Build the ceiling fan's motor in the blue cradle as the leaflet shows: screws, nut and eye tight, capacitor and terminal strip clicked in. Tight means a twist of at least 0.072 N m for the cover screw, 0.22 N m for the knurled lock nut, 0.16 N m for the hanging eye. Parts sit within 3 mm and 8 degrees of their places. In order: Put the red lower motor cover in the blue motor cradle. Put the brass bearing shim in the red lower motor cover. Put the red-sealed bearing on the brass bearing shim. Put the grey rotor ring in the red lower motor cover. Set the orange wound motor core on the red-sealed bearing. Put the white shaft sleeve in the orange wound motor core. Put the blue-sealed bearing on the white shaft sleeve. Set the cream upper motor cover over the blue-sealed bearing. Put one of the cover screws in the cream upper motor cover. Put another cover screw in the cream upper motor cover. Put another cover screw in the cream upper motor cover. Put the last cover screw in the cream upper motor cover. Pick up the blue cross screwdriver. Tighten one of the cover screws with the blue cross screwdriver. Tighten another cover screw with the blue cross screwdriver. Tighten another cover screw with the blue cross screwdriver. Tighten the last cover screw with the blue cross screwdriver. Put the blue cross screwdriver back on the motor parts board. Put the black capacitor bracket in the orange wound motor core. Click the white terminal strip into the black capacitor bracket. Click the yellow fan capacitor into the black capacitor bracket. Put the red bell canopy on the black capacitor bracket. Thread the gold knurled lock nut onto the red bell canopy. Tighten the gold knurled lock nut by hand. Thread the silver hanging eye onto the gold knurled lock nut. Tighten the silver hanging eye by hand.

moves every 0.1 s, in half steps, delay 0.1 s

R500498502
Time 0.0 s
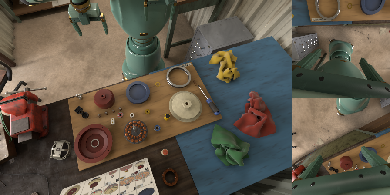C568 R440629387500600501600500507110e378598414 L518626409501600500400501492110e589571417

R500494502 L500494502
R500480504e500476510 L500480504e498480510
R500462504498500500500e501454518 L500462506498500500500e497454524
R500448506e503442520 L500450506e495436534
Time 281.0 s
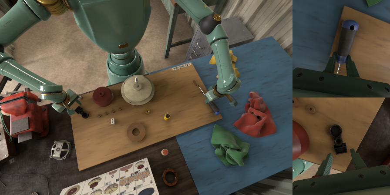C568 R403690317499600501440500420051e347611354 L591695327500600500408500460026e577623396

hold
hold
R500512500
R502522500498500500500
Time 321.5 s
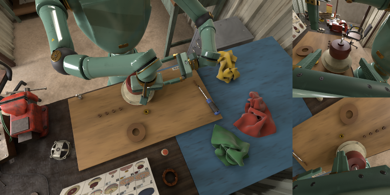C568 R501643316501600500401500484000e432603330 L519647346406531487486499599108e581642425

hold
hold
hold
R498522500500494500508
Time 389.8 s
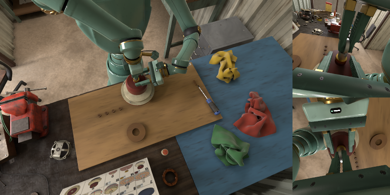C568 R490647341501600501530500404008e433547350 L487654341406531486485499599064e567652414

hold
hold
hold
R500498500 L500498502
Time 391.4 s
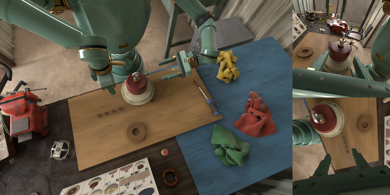C568 R465632320501600501529501404060e404547344 L518644346406532486485499599070e582641424

hold
hold
hold
hold
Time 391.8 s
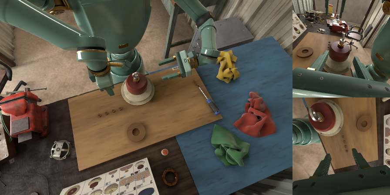C568 R465632319500600501529500404060e403547344 L518644346406531486485499599070e582641424

hold
hold
hold
hold
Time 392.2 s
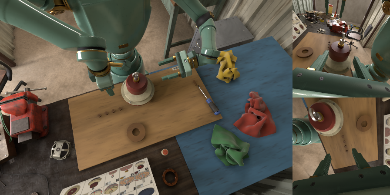C568 R465632319500600500529500404060e403547344 L518644346406531486485499599070e582641424

done
